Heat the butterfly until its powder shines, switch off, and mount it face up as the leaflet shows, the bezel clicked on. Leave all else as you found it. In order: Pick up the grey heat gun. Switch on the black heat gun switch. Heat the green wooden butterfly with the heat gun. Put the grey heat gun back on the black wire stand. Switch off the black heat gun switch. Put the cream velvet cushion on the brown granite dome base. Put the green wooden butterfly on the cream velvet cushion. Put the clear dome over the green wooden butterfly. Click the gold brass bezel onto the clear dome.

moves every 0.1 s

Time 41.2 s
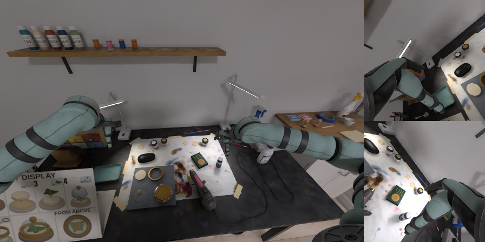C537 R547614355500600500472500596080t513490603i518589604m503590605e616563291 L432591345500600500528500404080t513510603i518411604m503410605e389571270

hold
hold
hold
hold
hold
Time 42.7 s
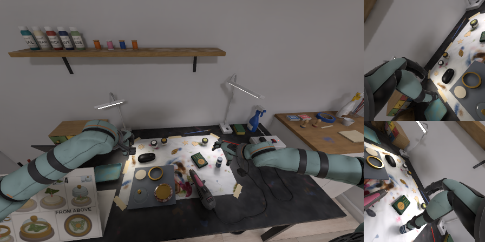C537 R546621344489597523442475577076t513495605i518584605m503585605e623563279 L450601339494599509495509401041t513488605i518434606m504433605e392580270

R498510482509486503500i500501500 L526513488503513502500t500488498i500506499m500503499
R497510482509485502500t500499500 L526513488503513503500t499500500i500502500m500501500
R498509482510485501500 L525513487503514503500t500497500i500502500m500502500
R498509482509485501500 L526513487503514502500t501488498i500510498m500507499
R497510482509485500500 L526514488504513502500t500499500i500501500m500502500
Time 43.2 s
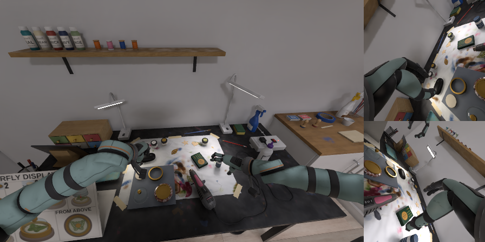C537 R544627336478591535424462552078t513494604i518585605m503585605e626567270 L465609333492598517469514406023t513478604i518443604m504440605e396587270

R498510482509485499500 L526514488504514503500t500493499i500504499m500502499
R498509482508485498500 L525513488503514503500t500505501i500495501m500499501
R497509483508485497500 L525513488503513503500t500504501
R497509483508485496500 L525513488503513502500i500497501
R498509483508485495500 L526513487503514502500
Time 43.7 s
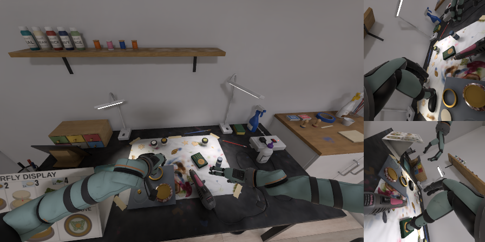C537 R543633327472586543411460522078t513494604i518584605m503585605e627568267 L479617327491596526445517418029t513481605i518439605m504439605e401593270

R498509483508486494500 L526513487503514503500
R497509483508486493500 L526513488503514503500
R497508484508486493500 L525513488503513502500
R497508484507486492500 L525513488504513502500
R497508484507486491500 L525513488504514503500
